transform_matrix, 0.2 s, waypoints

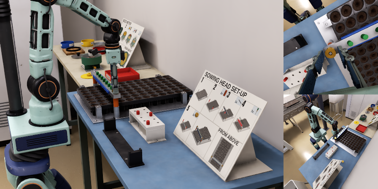R 360 121 1032, 1 -1 -100, 20 98 -1, 44. Base. Camera -147 -1669 1656, 31 89 -34, 94 -35 -4
matrix: -0.981 0.196 0.005 0.360 0.196 0.981 -0.010 0.121 -0.007 -0.009 -1.000 1.032; gripper: 0.044
base: 0.000 0.000 0.000

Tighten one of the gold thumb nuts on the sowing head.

matrix: -0.999 0.040 0.007 0.360 0.040 0.999 -0.009 0.120 -0.007 -0.009 -1.000 1.032
